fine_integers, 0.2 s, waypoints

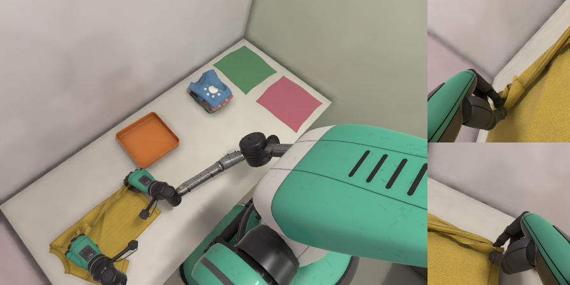R 514 196 24, 43 30 -85, 89 2 45, 0, tips 16 36 124, 16 55 125, 6 44 67, -10 42 58, -22 41 53. L 457 433 33, 48 25 -84, -87 0 -50, 0, tips 14 -40 124, 16 -54 125, 6 -44 67, -10 -42 59, -21 -40 54. Base. Camera 134 247 992, 26 -39 -88, -71 -69 10
51401,19590,2375,19668,21502,8037,0,1623,3587,12415,1624,5462,12521,619,4375,6747,-987,4230,5826,-2161,4120,5300,45709,43335,3293,-18932,17678,-2556,0,1434,-3958,12357,1631,-5392,12526,645,-4395,6691,-992,-4168,5864,-2139,-4036,5365,0,0,0

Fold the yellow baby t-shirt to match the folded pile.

51405,19587,2369,19669,21501,8034,2132,1523,1987,12415,1524,7362,12520,616,4295,7105,-988,4062,6260,-2068,3894,5841,45712,43342,3291,-18934,17675,-2557,2236,1534,-1958,12357,1531,-7392,12426,644,-4395,7091,-993,-4032,6278,-2080,-3965,5851,-3,-4,0
